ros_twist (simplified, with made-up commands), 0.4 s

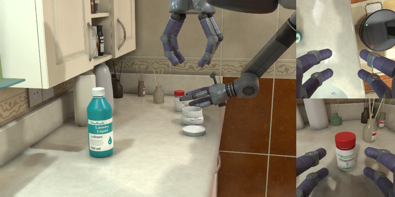R 502 -787 925, 91 -25 -32, -27 -96 -1, 74, tips 22 -46 176, 22 47 176, -22 46 176, -22 -46 176. L 494 -170 1198, 0 0 -100, -94 35 0, 52, tips 22 35 176, 22 -36 176, -22 -35 176, -22 35 176. Camera 498 814 1340, 11 -96 -24, -99 -11 -1

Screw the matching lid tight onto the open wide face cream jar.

right_twist: {linear: {x: -0.047, y: 0.026, z: 0.142}, angular: {x: 0.01, y: 0.01, z: 0.00}}
right_gripper: {position: 0.091}
right_thumb: {thumb_x: 0.000, thumb_y: -0.011, thumb_z: 0.000}
right_index: {index_x: 0.000, index_y: 0.014, index_z: 0.000}
right_middle: {middle_x: 0.000, middle_y: 0.011, middle_z: 0.000}
right_ring: {ring_x: 0.000, ring_y: -0.015, ring_z: 0.000}
left_twist: {linear: {x: 0.000, y: 0.000, z: 0.000}, angular: {x: 0.00, y: 0.00, z: 0.00}}
left_gripper: {position: 0.052}
left_thumb: {thumb_x: 0.000, thumb_y: 0.000, thumb_z: 0.000}
left_index: {index_x: 0.000, index_y: 0.000, index_z: 0.000}
left_middle: {middle_x: 0.000, middle_y: 0.000, middle_z: 0.000}
left_ring: {ring_x: 0.000, ring_y: 0.000, ring_z: 0.000}
